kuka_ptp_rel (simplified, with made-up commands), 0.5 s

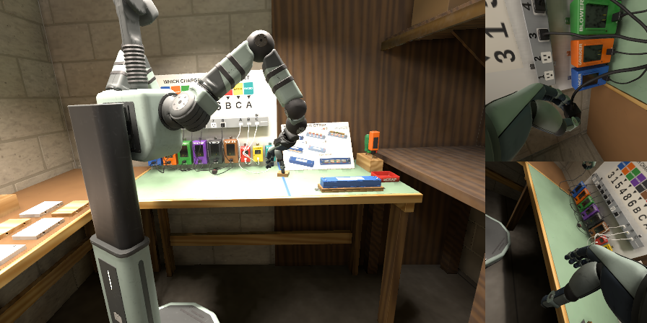R joints 143 29 -52 116 -54 -31 -99, 332 -379 175, 0 0 -100, 43 90 0, 76, tips 13 -5 104, 18 83 105, 3 84 105, -10 84 102. L joints 156 3 -11 136 41 14 -4, 369 451 281, -28 62 -74, -91 -41 0, 19, tips 13 -23 104, 20 -55 105, 5 -55 105, -9 -36 47. Torso joints 829. Base. Camera -496 -771 447, 81 53 -25, 54 -84 -5

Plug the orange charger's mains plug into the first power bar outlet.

L: PTP_REL {A1 11.95, A2 14.02, A3 -9.46, A4 1.69, A5 -15.19, A6 13.37, A7 -37.39}
L: GRIP(4.9)
L: SET_thumb({thumb_x 0.0, thumb_y 2.1, thumb_z 1.0})
L: SET_index({index_x 0.6, index_y -2.2, index_z 1.1})
L: SET_middle({middle_x 0.2, middle_y -0.4, middle_z 0.8})
